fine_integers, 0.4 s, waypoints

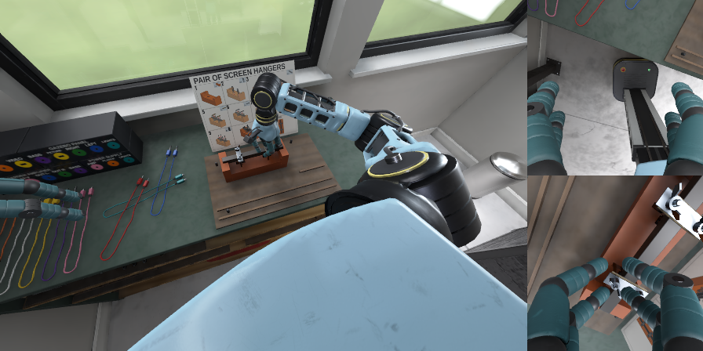R 435 -289 143, 0 0 -100, 97 24 0, 14, tips 18 -15 131, 19 15 131, -19 14 131, -19 -14 131. L 360 199 379, 0 0 -100, 0 -100 0, 112, tips 19 66 131, 19 -66 131, -19 -66 131, -19 66 131. Base. Head -36 58. Camera 108 -41 629, 42 -31 -85, -59 -81 0
43476,-28897,14279,19287,24719,-17,1366,1835,-1481,13106,1857,1505,13125,-1857,1415,13051,-1857,-1408,13116,36030,19896,37940,31407,12,-34,11170,1855,6611,13104,1857,-6606,13105,-1857,-6606,13105,-1857,6614,13101,0,0,0,-6324,10194

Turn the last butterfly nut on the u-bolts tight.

42132,-30392,14879,2476,31361,46,1364,1833,-1523,13063,1857,1462,13100,-1857,1452,13176,-1857,-1536,13124,35983,19892,37892,31407,10,-20,11170,1855,6611,13104,1857,-6606,13105,-1857,-6606,13105,-1857,6615,13101,-29,-4,-3,-6323,10194
